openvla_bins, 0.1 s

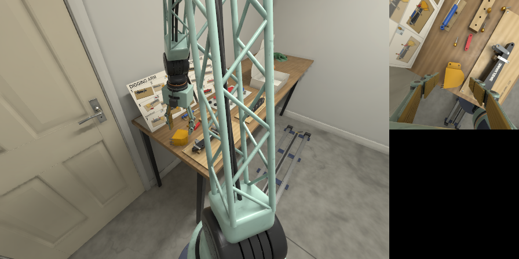R -74 -9 841, 0 74 68, 94 24 -25, 100. Base. Head -49 42. Camera 659, 0 -74 -67

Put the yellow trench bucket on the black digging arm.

128 133 132 128 128 128 145 128 128 128 128 128
